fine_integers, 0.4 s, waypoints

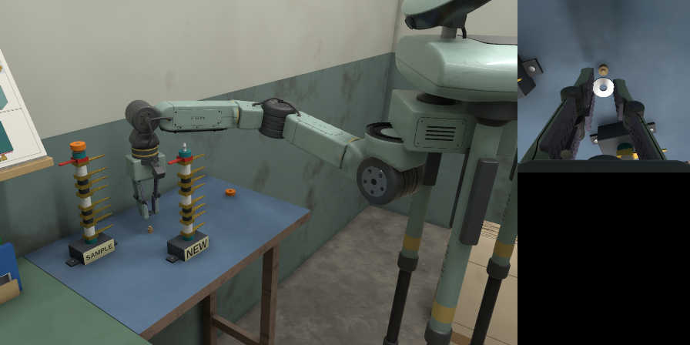R 806 -69 73, 0 0 -100, -74 -68 0, 21. Base. Camera 459 924 608, 6 -92 -39, -100 -8 3
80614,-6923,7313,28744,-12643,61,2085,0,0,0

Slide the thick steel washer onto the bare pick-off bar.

77545,-5041,21138,27611,-14964,11,1135,-10,-2,0
